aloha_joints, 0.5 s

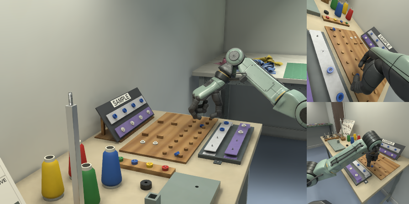R joints 24 24 97 30 -98 -46, 637 -125 846, -1 0 -100, 84 54 -1, 18, tips 22 30 129, 23 82 130, 8 52 89, -13 48 80. Torso joints 575. Camera 345 1061 1272, 38 -88 -28, -92 -39 -1
[0.420, 0.415, 1.700, 0.529, -1.711, -0.806, 0.16, 0.022, 0.030, 0.129, 0.023, 0.082, 0.130, 0.008, 0.052, 0.089, -0.013, 0.048, 0.080, 0.575]

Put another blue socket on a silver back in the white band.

[0.438, 0.478, 1.539, 0.582, -1.688, -0.964, 0.16, 0.022, 0.030, 0.129, 0.022, 0.082, 0.130, 0.008, 0.052, 0.089, -0.013, 0.048, 0.079, 0.575]
